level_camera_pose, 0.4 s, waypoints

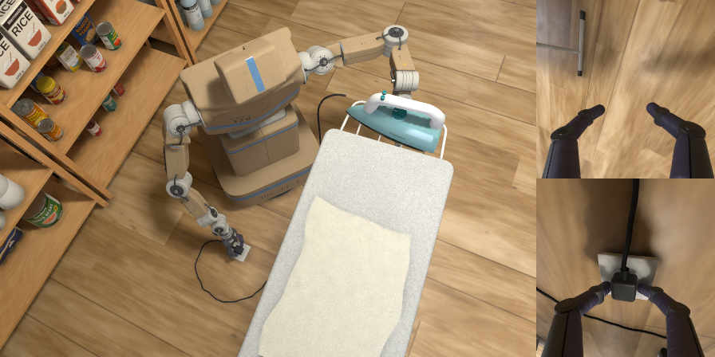R -349 1976 494, 22 94 -26, 43 14 89, 36, tips 0 -28 146, 0 24 147. L 349 1573 816, 2 96 -28, 8 27 96, 60, tips 0 39 146, 0 -38 147. Camera 2013, -10 91 39, 99 10 0
R413994373522594474543514589036t500500500i500500500 L587893454502596472508527596060t500500500i500500500

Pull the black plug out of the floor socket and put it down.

R413993373522594474543514589018t500510497i500487497
